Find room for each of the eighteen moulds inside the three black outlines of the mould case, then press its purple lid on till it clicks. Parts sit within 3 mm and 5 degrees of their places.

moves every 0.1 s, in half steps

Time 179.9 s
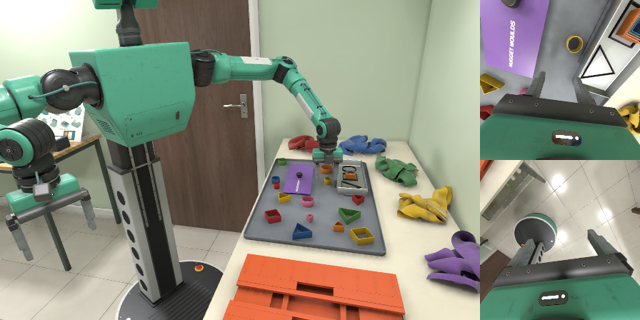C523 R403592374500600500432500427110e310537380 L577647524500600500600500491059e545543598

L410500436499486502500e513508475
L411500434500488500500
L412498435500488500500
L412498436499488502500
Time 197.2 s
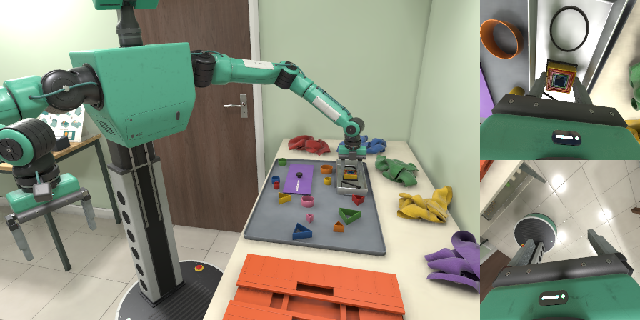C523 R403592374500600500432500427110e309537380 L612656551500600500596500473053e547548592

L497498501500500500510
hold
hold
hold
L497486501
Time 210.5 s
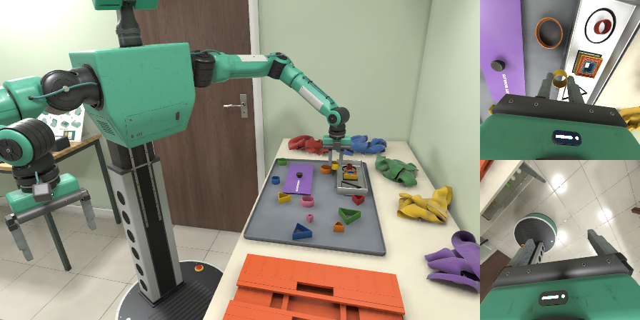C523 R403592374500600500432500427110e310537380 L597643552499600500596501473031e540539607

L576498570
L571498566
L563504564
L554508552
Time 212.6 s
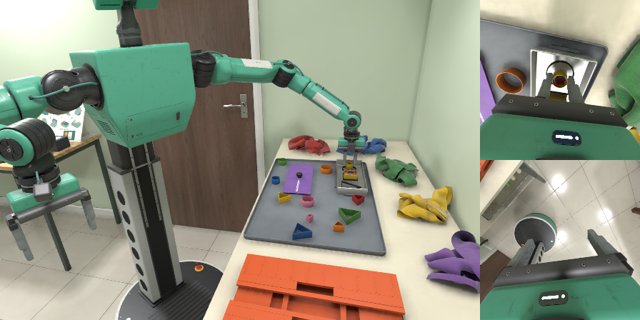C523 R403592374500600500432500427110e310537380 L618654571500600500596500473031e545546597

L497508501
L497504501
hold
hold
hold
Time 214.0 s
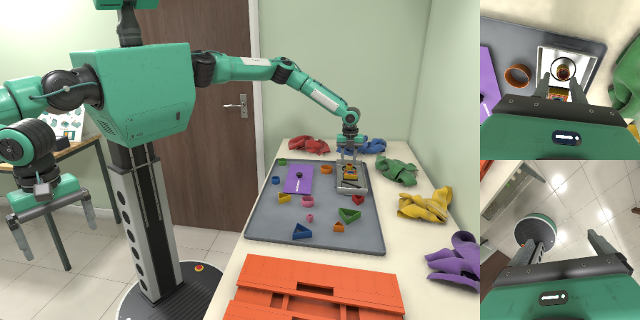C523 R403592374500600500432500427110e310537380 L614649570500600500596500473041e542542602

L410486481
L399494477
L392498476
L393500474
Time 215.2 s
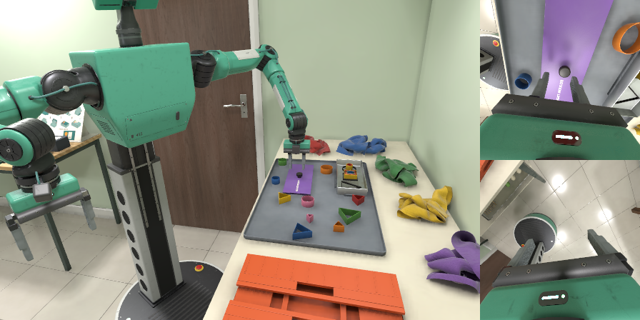C523 R403592374500600500432500427110e310537380 L552647556501600500596499473045e527530622

L404502480
L416506482
L432510484
L449514489
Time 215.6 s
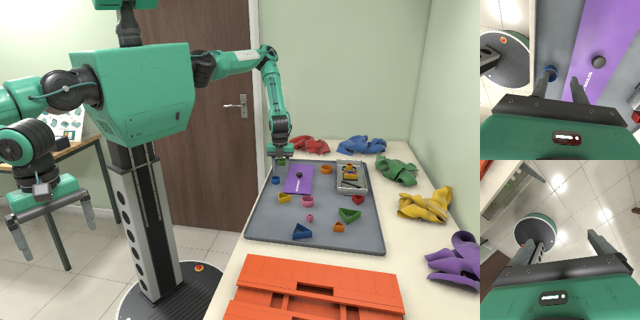C523 R403592374500600500432500427110e310537380 L534648551501600500596499473045e528531621

L464514494
L479508498
L491502500
hold
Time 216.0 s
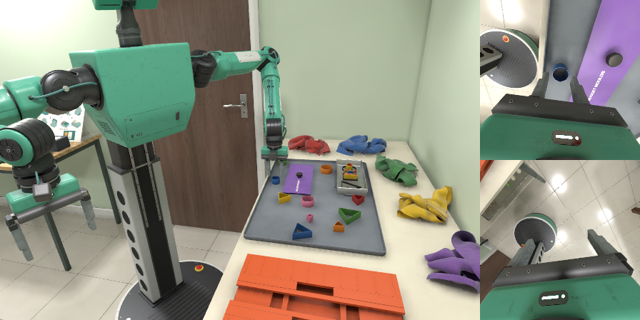C523 R403592374500600500432500427110e310537380 L529650550500600500596500473045e529533620

hold
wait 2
L502500501
hold
hold
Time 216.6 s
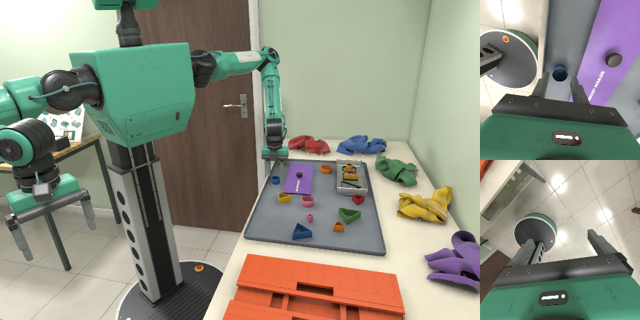C523 R403592374500600500432500427110e310537380 L530651550500600500596500473045e529533620

hold
L499516502
L500532504
L500532504
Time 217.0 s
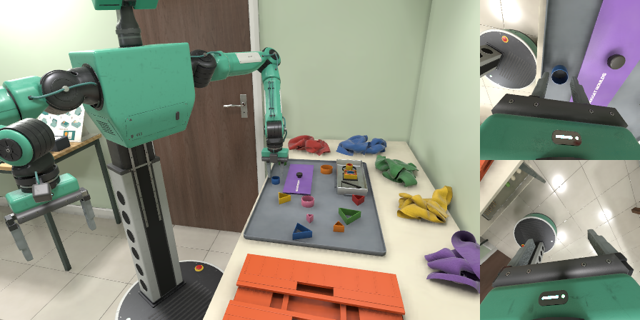C523 R403592374501600500432500427110e310537380 L530654551500600500596500473045e530535618

L499520502
hold
hold
hold
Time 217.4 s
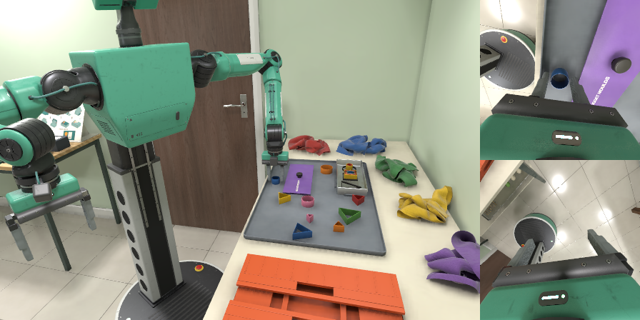C523 R403592374501600500432500427110e310537380 L530657551500600500596500473045e531536617

L499500502500500500489
hold
hold
hold
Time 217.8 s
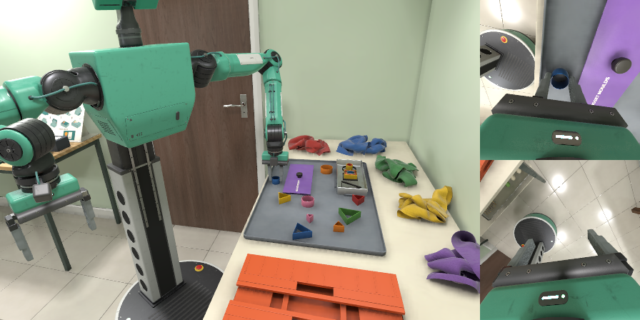C523 R403592374500600500432500427110e310537380 L530657551500600500596500473037e531536617

L497482501
L497452501
L510434503
L529438509
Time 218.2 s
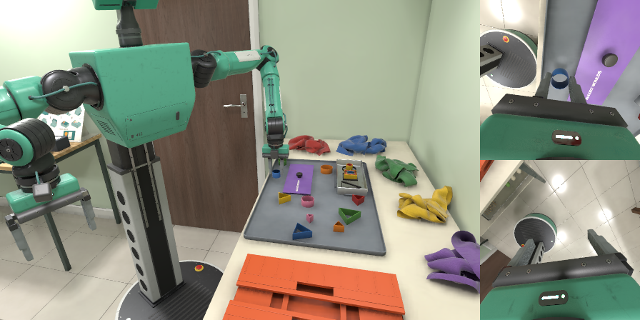C523 R403592374501600500432500427110e310537380 L531647551500600500596500473037e528532621

L555458516
L583480520
L600494522
L605498525
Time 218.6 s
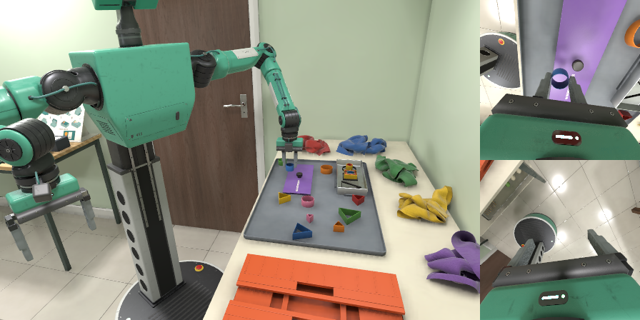C523 R403592374500600500432500427110e310538380 L549643555500600500596500473037e525528623

L604498526
L602498525
L602498525
L603498524
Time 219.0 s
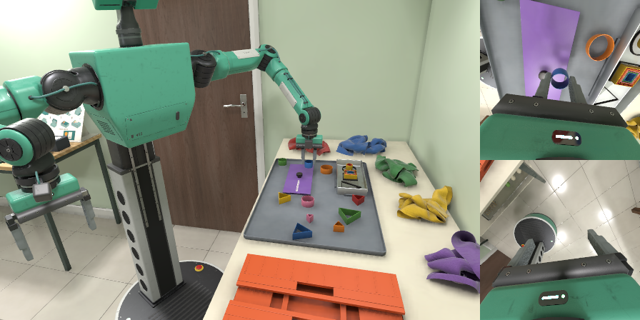C523 R403592374501600500432500427110e310537380 L571643560499600500596501473037e528530621

L603498524
L603498524
L602498525
L603498524
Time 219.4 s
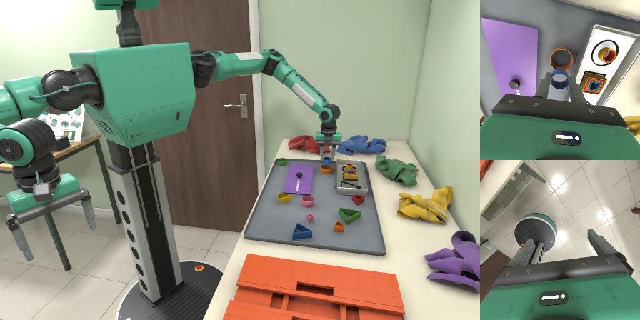C523 R403592374500600500432500427110e310537380 L593643565499600500596501473037e533535616

L600498525
L595500522e533524456
L583504520
L567508515
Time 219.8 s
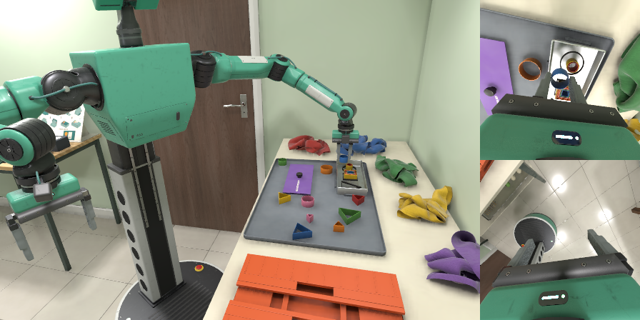C523 R403592374500600500432500427110e310537380 L612644569499600499596501473037e539541607

L547512514
L531512510
L518508505
hold
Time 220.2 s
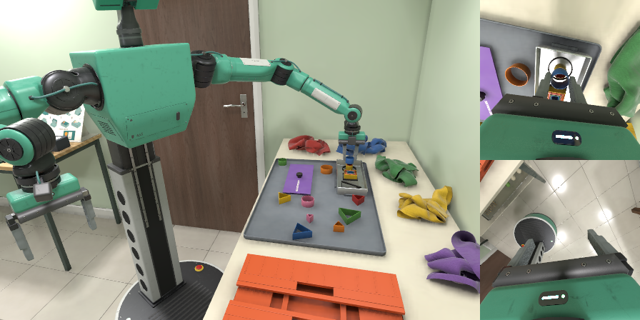C523 R403592374500600499432500427110e310537380 L618647571499600500596501473037e543545601

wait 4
L497496501
hold
hold
hold
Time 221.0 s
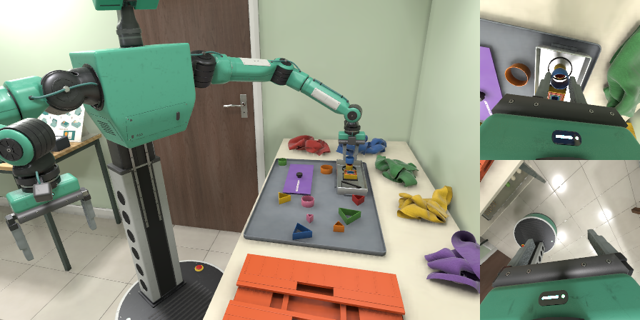C523 R403592374500600500432500427110e310537380 L618647571500600500596500473037e543545601

L497502501
L497506501
L498508499
L498510499
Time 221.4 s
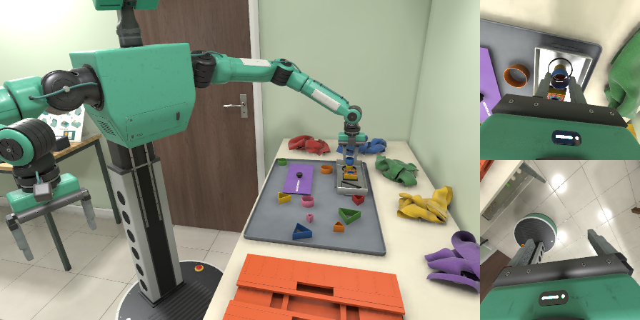C523 R403592374500600500432500427110e310537380 L618648571500600500596500473037e543545601

L498512499
L497514501
L497518501
L497520501
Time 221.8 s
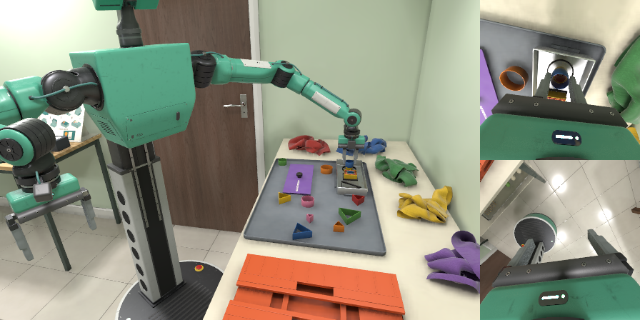C523 R403592374500600500432500427110e310537380 L618652571500600500596500473037e544547599

L498520499
L498516499
L500510500
L499504502
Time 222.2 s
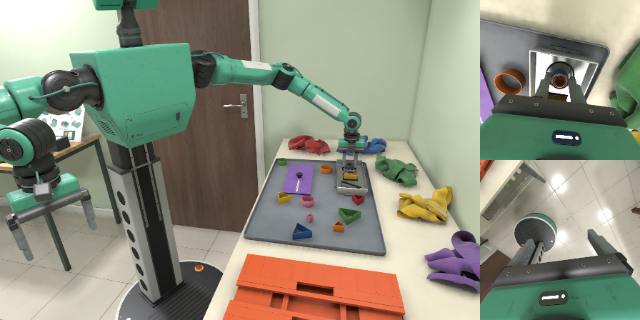C523 R403592374500600500432500427110e310537380 L618656571500600500596500473037e544549597

hold
hold
L497498501500500500509
hold
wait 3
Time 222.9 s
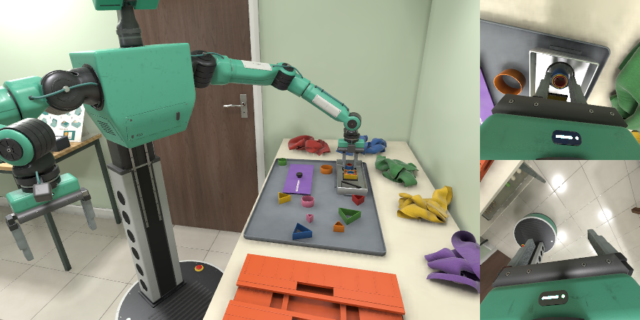C523 R403592374500600500432500427110e310537380 L618656571500600500596500473042e544549597

hold
L497494501
L497476501
L495456502
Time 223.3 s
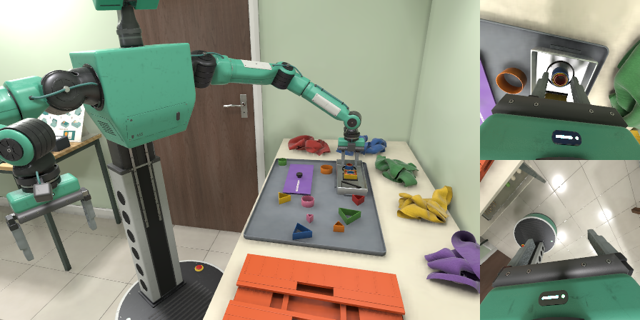C523 R403592374500600500432500427110e310537380 L618653571499600500596500473046e544549598

L475452509
L449460518500500500510
L425476530
L408490537
